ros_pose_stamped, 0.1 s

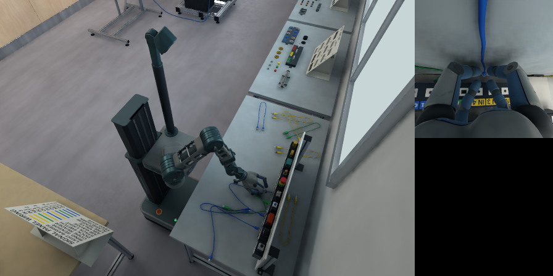R 602 86 30, 77 15 -62, 29 78 55, 25, tips 0 -22 157, 22 0 157, 0 22 157, -22 0 157. Base. Camera 589 -611 1385, -27 53 -81, 90 44 -1
pose: {position: {x: 0.6025, y: 0.0856, z: 0.0298}, orientation: {x: 0.262, y: 0.860, z: 0.205, w: 0.386}}
gripper: {position: 0.0250}
thumb: {thumb_x: 0.0000, thumb_y: -0.0222, thumb_z: 0.1570}
index: {index_x: 0.0225, index_y: 0.0000, index_z: 0.1571}
middle: {middle_x: 0.0000, middle_y: 0.0218, middle_z: 0.1570}
ring: {ring_x: -0.0224, ring_y: 0.0000, ring_z: 0.1571}
base: {forward: 0.0000, left: 0.0000, turn_left: 0.000}

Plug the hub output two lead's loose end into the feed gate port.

pose: {position: {x: 0.6023, y: 0.0856, z: 0.0246}, orientation: {x: 0.262, y: 0.861, z: 0.205, w: 0.386}}
gripper: {position: 0.0177}
thumb: {thumb_x: 0.0000, thumb_y: -0.0182, thumb_z: 0.1570}
index: {index_x: 0.0185, index_y: 0.0000, index_z: 0.1571}
middle: {middle_x: 0.0000, middle_y: 0.0178, middle_z: 0.1570}
ring: {ring_x: -0.0184, ring_y: 0.0000, ring_z: 0.1571}
base: {forward: -0.0001, left: 0.0000, turn_left: 0.000}
